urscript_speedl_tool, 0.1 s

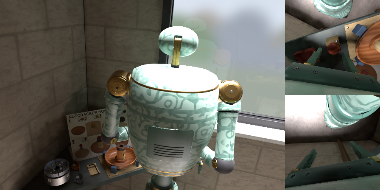R 326 915 1092, -1 100 0, -99 -1 11, 110. L 98 856 1228, -1 99 17, -100 -1 3, 66. Base. Camera 953, 2 38 93, 100 -5 0

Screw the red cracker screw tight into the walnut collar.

speedl(in_tool([0.000, 0.000, 0.000, 0.00, 0.00, 0.00]), a=5) # right
rq_move(0) # right
speedl(in_tool([-0.002, 0.006, 0.087, 0.02, -0.04, 0.00]), a=5) # left
rq_move(101) # left
set_base([0.000, 0.000, 0.00])
